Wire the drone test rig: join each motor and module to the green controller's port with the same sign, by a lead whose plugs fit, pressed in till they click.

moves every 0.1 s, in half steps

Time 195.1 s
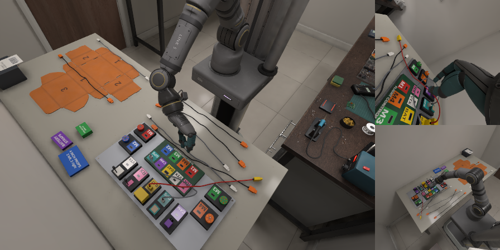C555 R507637323503593464559469425006t513526604i513553606m505537562e523552406

R591504493531528445500t500497500i500503500
R593512488531530445500t500495500i500505500
R595518483529530446500
R601526480529532446500
R602532478529532446500
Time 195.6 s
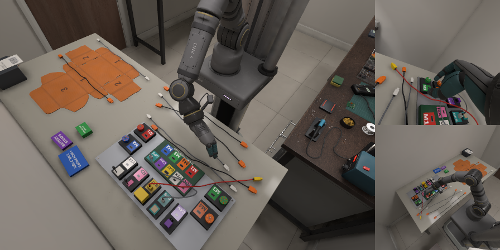C555 R529641320534592480527470409013t512521604i513557606m505537562e527552404

R604540474530532448500
R605548472530532448500
R607560469529532451500e492540451
R606570467529532451500
R592578471524528459500
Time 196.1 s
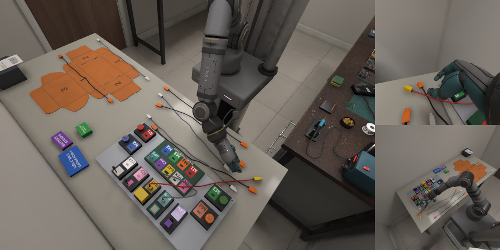C555 R552652314562577487496486401013t512521604i513558606m505537562e527558395

R575580476519522468500
R548570486511514480500
R526554491506508489500
R509534496
R502518499
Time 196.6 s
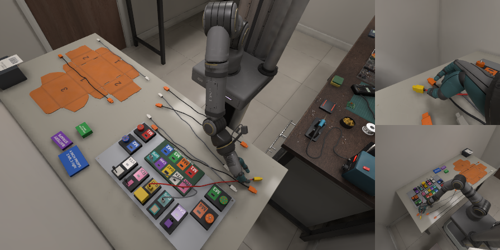C555 R561665311570570487487495401013t512521604i513558606m505537562e525569386

R501508502
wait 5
R498498501
R496498502
hold
hold
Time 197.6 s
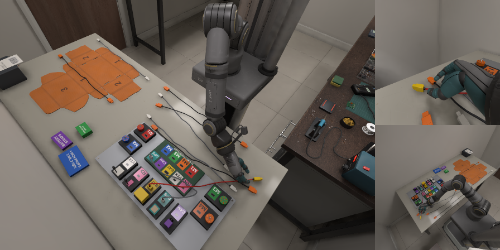C555 R561665311570570487486494401013t512521604i513558606m505537562e525570385

R498498501
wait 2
R507500501
R516502502
R528504503
R535508505
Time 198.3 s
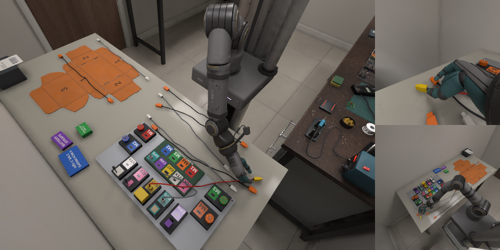C555 R564666312570570487487494401013t512521604i513558606m505537562e526570385

R539512505
R541516504501502502500
R531518502
R522516501
R509510505
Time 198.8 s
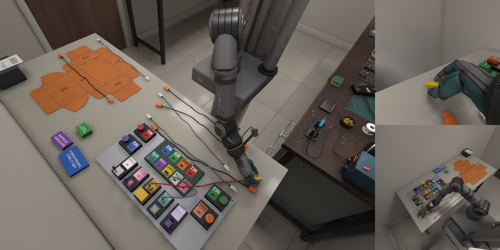C555 R571669312569571486486495401013t512521604i513558606m505537562e530571382

R504500509
R500496515
R498494516
R498494516
R496492515
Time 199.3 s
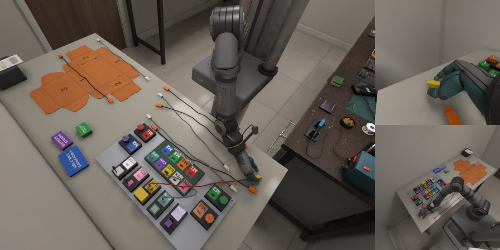C555 R571669315569571486486495401013t512521604i513558606m505537562e530570383

R488490514
R480490509
R470490502
R467492499
R471492497
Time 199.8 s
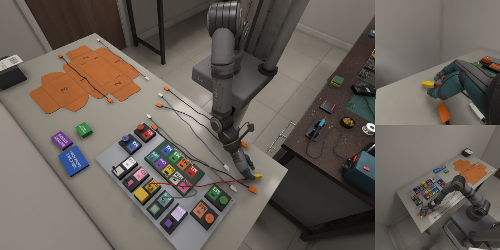C555 R567667316569571486486495401013t512521604i513558606m505537562e528569385

R477494497
R486496497
hold
hold
hold
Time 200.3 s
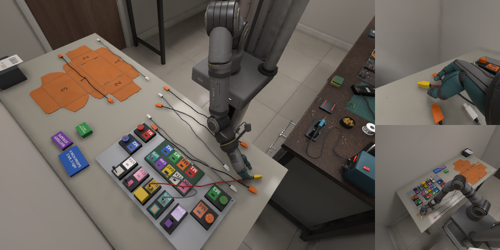C555 R564666315569571486486495401013t512521604i513558606m505537562e527568385

hold
hold
hold
hold
hold
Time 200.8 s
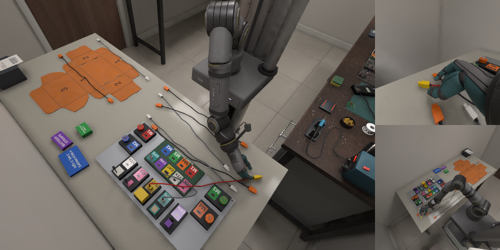C555 R564666315569571486486495401013t512521604i513558606m505537562e527568385

hold
hold
R496498502i499498500
R494496496499496498500t501501500i500498499
R492492491499492498500t501507499i501492498m500500499
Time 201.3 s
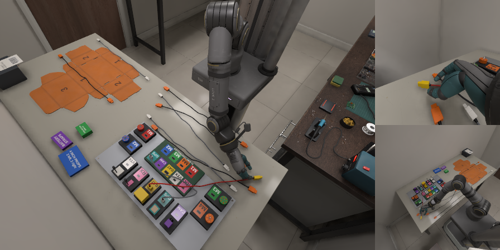C555 R564666315570570487487494401012t513522604i513556605m505537562e526569386

R497494484502486499500t500502500i500497500m499500500
R507498482502480499500t500502500i500498500m500499500
R520508487t500509498i501492498m500500498
R528516494500490500500t500501500i500499500m501500500
R530522500t501507498i501493498m500500499
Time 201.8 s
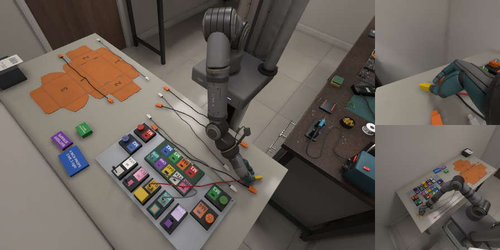C555 R567667312571570494497495400002t513528603i514549604m506536561e525572384

R527524501t500496501i499505501m500500501
R518522501i499505501
R512518502i499507502m500500501
R504510500
Ri500501500
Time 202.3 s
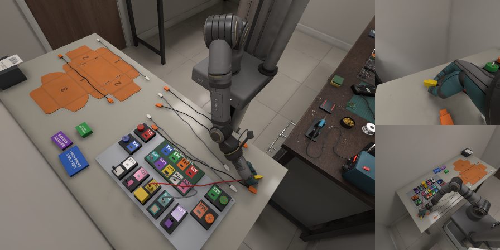C555 R571671312571570494497495400007t513525604i513554605m505536562e526575381

hold
Rt500502500i500497500
Rt500504500i500496500
Ri500496500
Rt500504500i501495500
Rt500504500i501495500
Rt500503499i501496499
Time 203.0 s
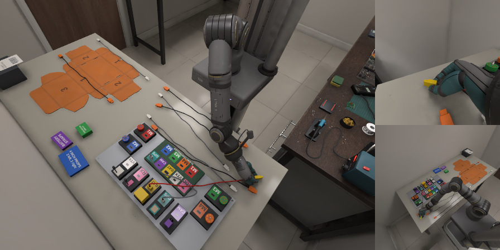C555 R570671312571570494497495400002t513528605i514549606m505536562e526575381

Rt501511496i502489495m500500498
Rt502519492i503482491m500500497
Rt502520491i503481491
Rt502520491m500500497
Rt502520492
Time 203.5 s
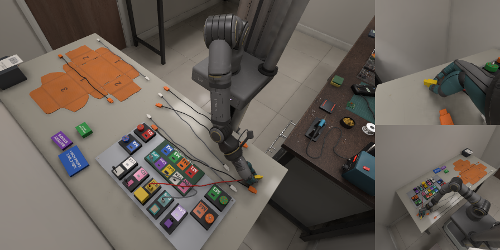C555 R570671312571570494497495400000t513530604i514548605m505537559e526575381

Rm500500497
hold
hold
R498488501499504503500m500500498
R496474502501508506500
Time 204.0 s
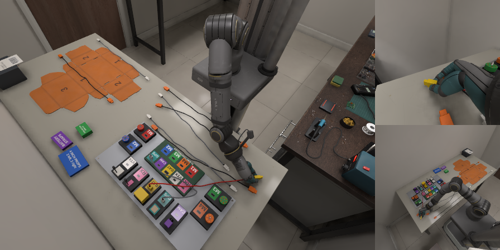C555 R570671312570571493496495400000t513530604i514548605m506537555e527575381

R485452500502518514500
R470434500507526525500t503519492m500501498
R452428499513532536500
R440430498521534543500
R433440496527532547500
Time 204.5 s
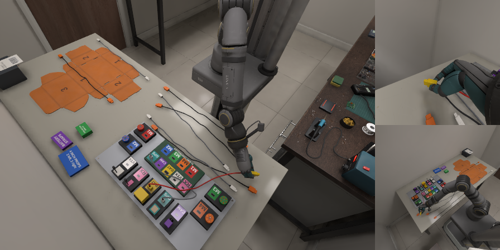C555 R562658312551585488477500403000t513530604i514548605m506538553e534560390

R430450495530528548500
R430460493531524547500
R427466492533522547500
R423470492535520550500
R414474493534518553500
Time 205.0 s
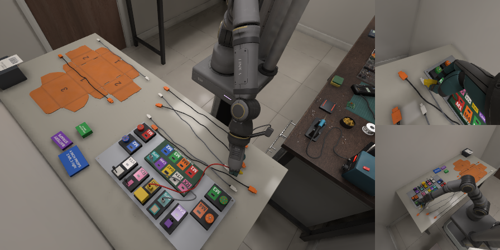C555 R546651311518598504459511410000t513530604i514548605m506538553e539554395

R408478494534516557500
R404482494531516561500
R399488494530516563500e518534462
R395494495528516564500
R389502496526514565500
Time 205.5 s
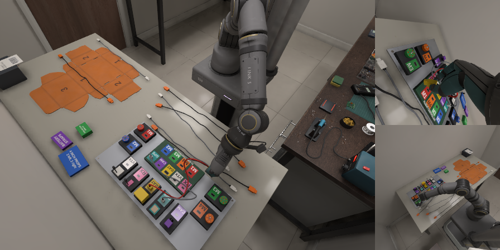C555 R524648310477594526444509418000t513530604i514548605m506538553e543559389

R385510497525514568500
R379522502522512567500
R375532504519512564500
R382544510514508548500
R396552512509506531500t504520492
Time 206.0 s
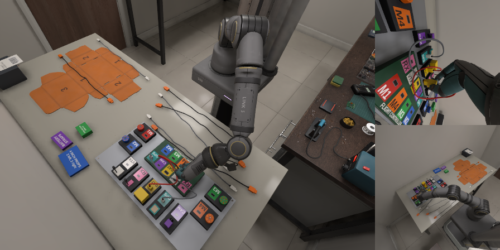C555 R498653311444571542436495423000t513530604i514548605m506538553e545573378

R424552516505502515500
R450546515
R474530509
R487518506
hold
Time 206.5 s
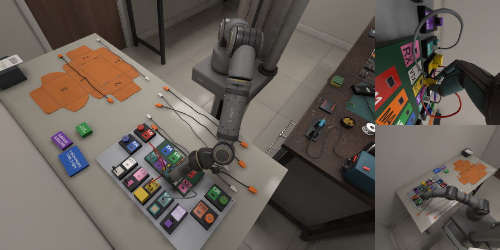C555 R490661313441568543436493424000t515530604i514548605m506538553e543579375

hold
R499500503
hold
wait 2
R499500503508496499500
R501502506514494496500t501519492
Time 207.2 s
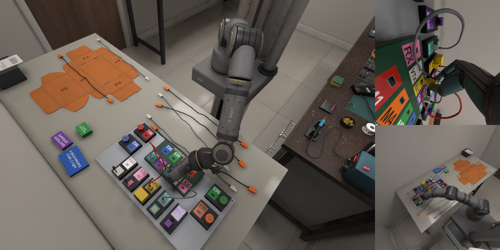C555 R490661313441568543436494423000t515530604i514548605m506538553e543579375

R501504506514494496500
R500506504
R499506503
R498508501498500501500t500520492i503480491
R498508501495502504500
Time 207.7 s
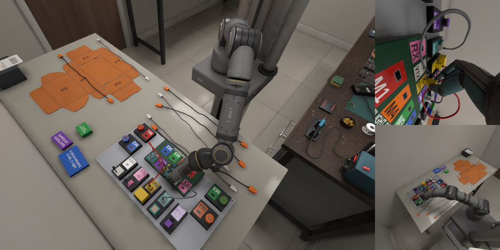C555 R490662314441566546438499421000t515530604i514548605m506538553e543580375

R499508503493504505500
R499506503495504504500
R497506503
hold
hold
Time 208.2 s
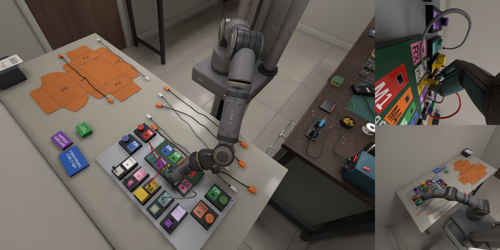C555 R490663314440566545437495423000t513531604i514548605m506538553e544581374

hold
R497504503497502497500
R497504503493504494500
R497506503491506495500
R500508504493506499500
R500510504
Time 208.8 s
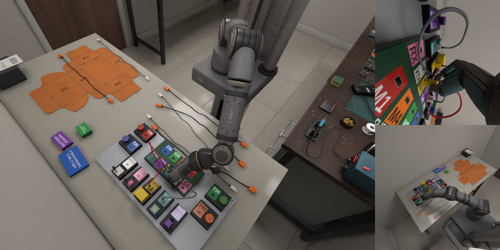C555 R490663314442569544435493425000t513531604i514548605m506538553e543581375

hold
hold
hold
hold
R501510502500502504500
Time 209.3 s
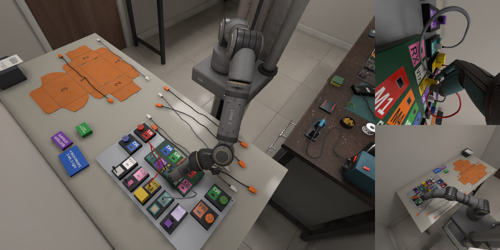C555 R490663314442569544434492425000t513531604i514549605m506538553e544581375

R505514502500502511500
R506518504
R504518505
R502516506
R502516506
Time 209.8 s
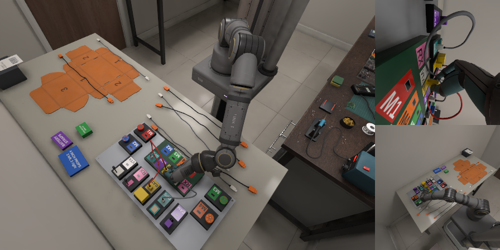C555 R491664314439566544434488426000t510532603i514549606m506538553e545584373

hold
R501514506
R501514506
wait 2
R499508503t505516494i503479491
R499502503t504507498i501488496m500499504
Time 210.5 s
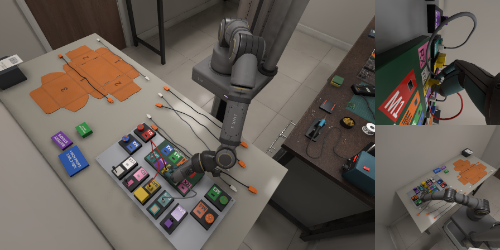C555 R491665314439566544434488426000t509533603i514550606m506538553e546584373

R498498501t504496501i500499499m500498505
R496492502t504493501i500503499m500499505
R496482500496494495500t503493501
R496470500492486492500i499503500m500500502
R496468502488482488500t500498500i499501500m500500502
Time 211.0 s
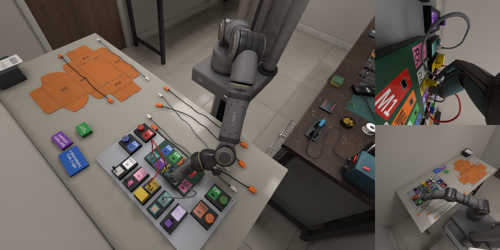C555 R490663314439568541436488424006t513525604i513553605m506536559e545580375

R497472503488480488500
R497484503492486491500t500501500m500500502
hold
R498500501
R498500501m500501501
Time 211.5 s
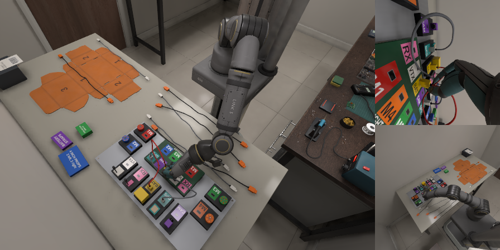C555 R490660314440573532442487419006t513526605i513553605m506536561e545573378

hold
Rt500505500i501497500
hold
Rt500505500i501497501
Rt500505500i500497501
Rt500505500i500496500
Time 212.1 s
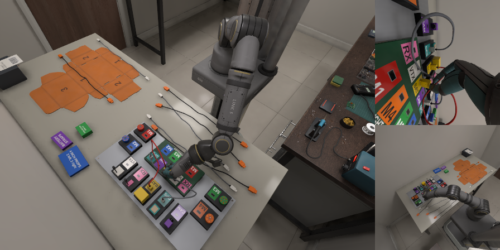C555 R490660314440573532442487419000t513531605i514550606m506537562e545573378

Rt500505500i500493500
Rt500505500i501494499
Rt500506500i501493499
Rt500508499i501493498
hold
